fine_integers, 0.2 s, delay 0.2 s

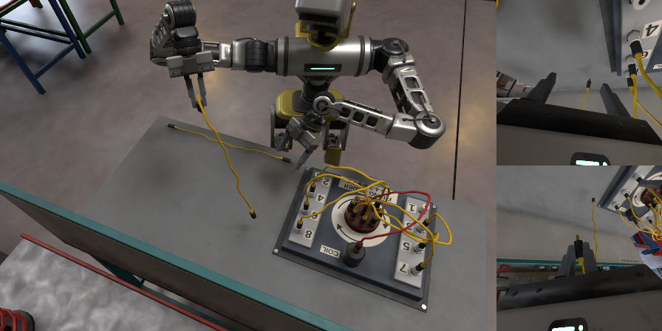R 372 -345 468, 51 14 -85, -27 96 0, 15. L 336 -101 199, 34 -46 -82, 81 59 1, 84. Base. Camera 985 -141 1033, -59 -9 -80, -7 100 -5
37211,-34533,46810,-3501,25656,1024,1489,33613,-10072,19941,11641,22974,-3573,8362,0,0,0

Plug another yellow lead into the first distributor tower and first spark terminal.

32389,-29221,43800,-7307,25163,2006,0,33723,-10400,19072,11635,22973,-3568,8362,-7,0,0
